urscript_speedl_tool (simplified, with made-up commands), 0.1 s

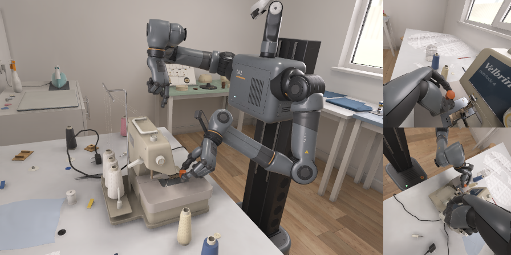R -132 244 907, -45 83 34, 54 55 -64, 0, tips 35 77 95, 30 110 121, 6 40 65, -13 38 60. L 6 439 673, -71 69 -14, -32 -15 93, 6, tips 17 -31 123, 25 -62 125, 6 -45 64, -14 -43 56. Base. Camera 1312, 2 38 92, 100 -6 0

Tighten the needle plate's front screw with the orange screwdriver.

right: speedl(in_tool([0.000, 0.000, 0.000, 0.00, 0.00, 0.00]), a=5)
right: rq_move(255)
right: set_thumb([0.000, 0.000, 0.000])
right: set_index([0.000, 0.000, 0.000])
right: set_middle([0.000, 0.000, 0.000])
right: set_ring([0.000, 0.000, 0.000])
left: speedl(in_tool([-0.004, 0.025, 0.000, 0.54, 0.11, -0.47]), a=5)
left: rq_move(255)
left: set_thumb([0.000, 0.000, 0.000])
left: set_index([0.000, 0.000, 0.000])
left: set_middle([0.000, 0.000, 0.000])
left: set_ring([0.000, 0.000, 0.000])
set_base([0.000, 0.000, 0.00])
